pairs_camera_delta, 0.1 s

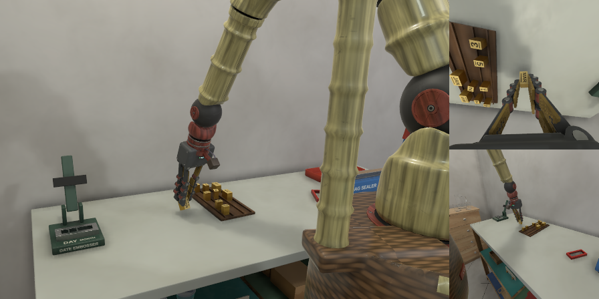R -118 136 1122, -25 85 47, -74 14 -66, 19. Camera 1281, 3 -97 -25

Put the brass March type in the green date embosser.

position x=-3 y=-6 z=+2 rotation rx=-8.7 ry=+5.0 rz=-6.0 grip=-9
